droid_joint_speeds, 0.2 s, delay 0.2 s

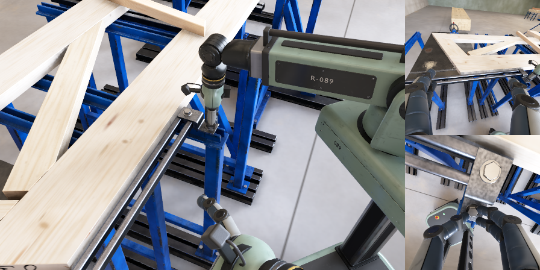R joints 49 82 13 0 -82 65, 333 -494 56, 0 0 -100, -40 -91 0, 12, tips 0 -15 146, 12 16 147, -12 13 147. L joints -4 103 19 51 -68 34, 586 -43 346, 45 -76 -48, -84 -54 5, 126, tips 0 75 145, 12 -74 147, -12 -74 147. Torso joints 677. Camera 634 165 782, -26 -63 -73, -93 37 1

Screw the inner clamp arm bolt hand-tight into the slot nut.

[-0.02, 0.00, -0.002, -0.01, 0.00, 1.23, 1.00, 0.000, 0.038, -0.018, 0.000, -0.030, -0.012, 0.000, -0.028, -0.016, 0.00, 0.00, 0.000, 0.00, 0.00, 0.00, 0.00, 0.000, 0.000, 0.000, 0.000, 0.000, 0.000, 0.000, 0.000, 0.000, 0.000]
